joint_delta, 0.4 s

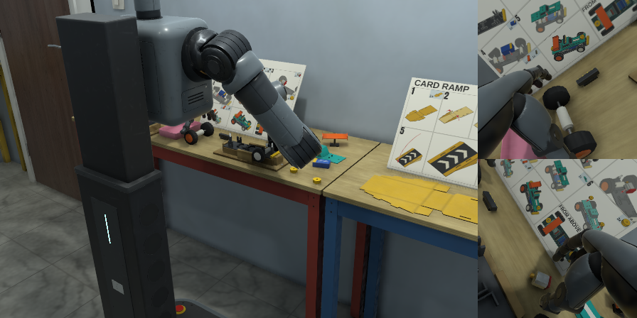R joints 17 35 -47 114 16 -61 33, 516 -50 53, 4 4 -100, 88 47 6, 37, tips 17 10 124, 27 83 125, 6 44 75, -13 40 67. L joints 43 86 -92 132 4 -51 101, 442 236 50, 0 1 -100, -100 -3 0, 96, tips 17 37 107, 32 -130 106, 6 -131 107, -21 -131 104. Torso joints 694. Base. Camera -785 -938 673, 71 57 -41, 61 -79 -4

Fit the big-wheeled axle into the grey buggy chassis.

R500500500500500500500499t500500500i500500500m500499500r500500500 L497492500491495501503500t501496505i500503504m500503505r500503504 B500500500
